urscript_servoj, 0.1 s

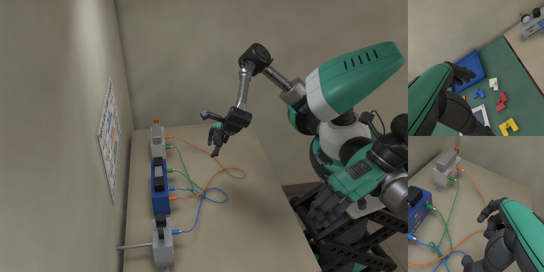R joints 149 23 -118 104 -77 105 -11, 505 -132 204, 32 0 -95, -11 -99 -3, 41, tips 15 8 118, 15 85 119, 7 44 74, -10 40 66, -21 39 59. L joints 16 93 58 110 100 -111 24, 357 402 377, 0 0 -100, -100 0 0, 96, tips 15 12 123, 21 -106 124, 4 -106 125, -13 -107 122, -28 -104 102. Torso joints 154. Base. Camera 752 881 939, -18 -82 -54, -97 23 -3
servoj([2.6023, 0.4027, -2.0563, 1.8225, -1.3442, 1.8402, -0.1984]) # right
rq_move(145) # right
set_thumb([0.015, 0.008, 0.118]) # right
set_index([0.015, 0.085, 0.119]) # right
set_middle([0.007, 0.044, 0.074]) # right
set_ring([-0.010, 0.040, 0.066]) # right
set_little([-0.021, 0.039, 0.059]) # right
servoj([0.2828, 1.6145, 1.0152, 1.9169, 1.7516, -1.9378, 0.4117]) # left
rq_move(0) # left
set_thumb([0.015, 0.012, 0.123]) # left
set_index([0.021, -0.106, 0.124]) # left
set_middle([0.004, -0.106, 0.125]) # left
set_ring([-0.013, -0.107, 0.122]) # left
set_little([-0.028, -0.104, 0.102]) # left
set_torso([0.154])
set_base([0.000, 0.000, 0.0000])

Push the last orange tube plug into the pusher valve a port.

halt
